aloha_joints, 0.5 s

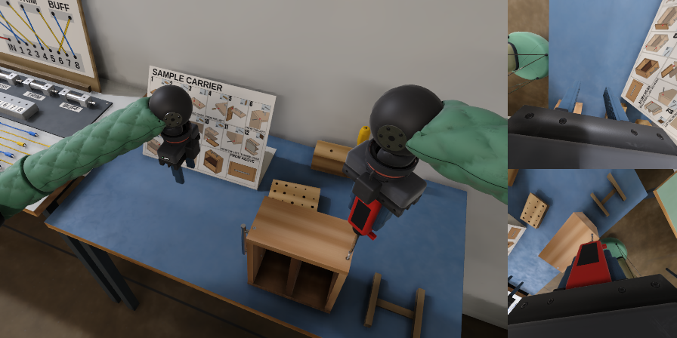R joints 115 52 -103 126 106 -86 -77, 603 -179 412, 0 0 -100, -50 -86 0, 42. L joints 49 45 -44 116 69 -114 145, 692 248 231, 0 0 -100, 100 0 0, 44. Torso joints 751. Base. Camera 213 -130 931, 60 24 -76, 37 -93 0
[0.850, 0.786, -0.765, 2.028, 1.200, -1.982, 2.526, 0.40, 2.002, 0.900, -1.799, 2.201, 1.846, -1.505, -1.351, 0.38, 0.751, 0.000, 0.000, 0.000]

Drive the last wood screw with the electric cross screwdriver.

[0.849, 0.786, -0.766, 2.028, 1.200, -1.982, 2.526, 0.40, 1.993, 0.899, -1.802, 2.203, 1.836, -1.500, -1.350, 0.29, 0.752, 0.000, 0.000, 0.000]
